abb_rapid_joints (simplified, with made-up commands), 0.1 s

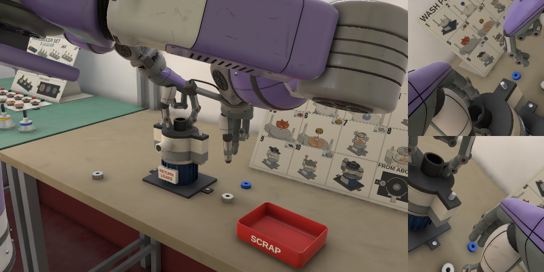R joints 80 56 -88 115 46 -52 46, 458 -148 122, 0 0 -100, 91 42 0, 35, tips 15 22 124, 24 72 125, 6 72 125, -10 40 66. L joints 98 31 -103 109 48 -58 67, 469 2 156, 0 0 -100, -90 44 0, 35, tips 15 -21 124, 24 -70 126, 6 -72 125, -10 -40 66. Torso joints 521. Base. Camera -167 -525 416, 77 55 -33, 59 -81 3
T_ROB_R: MoveAbsJ [80.3,56.4,-88.1,115.0,46.3,-52.0,45.7], v10, fine, tool0;
T_ROB_R: g_MoveTo 34.7;
T_ROB_R: Set_thumb [14.7,22.0,124.2];
T_ROB_R: Set_index [24.0,71.6,125.3];
T_ROB_R: Set_middle [6.2,71.8,125.0];
T_ROB_R: Set_ring [-10.0,40.2,65.8];
T_ROB_L: MoveAbsJ [98.3,31.2,-103.1,109.2,47.5,-58.2,67.0], v10, fine, tool0;
T_ROB_L: g_MoveTo 35.1;
T_ROB_L: Set_thumb [15.4,-21.1,124.4];
T_ROB_L: Set_index [23.7,-70.3,125.8];
T_ROB_L: Set_middle [6.2,-72.1,125.2];
T_ROB_L: Set_ring [-9.9,-40.3,66.1];
Set_torso [520.8];
Set_base [0.0,0.0,0.0];

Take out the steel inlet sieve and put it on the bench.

T_ROB_R: g_MoveTo 34.5;
T_ROB_R: Set_thumb [14.8,22.7,124.2];
T_ROB_R: Set_middle [5.8,71.7,125.0];
T_ROB_R: Set_ring [-10.2,40.0,65.4];
T_ROB_L: g_MoveTo 26.1;
T_ROB_L: Set_thumb [15.4,-25.0,124.4];
T_ROB_L: Set_index [23.7,-63.3,125.8];
T_ROB_L: Set_middle [6.3,-67.1,125.2];
T_ROB_L: Set_ring [-10.2,-40.6,65.8];
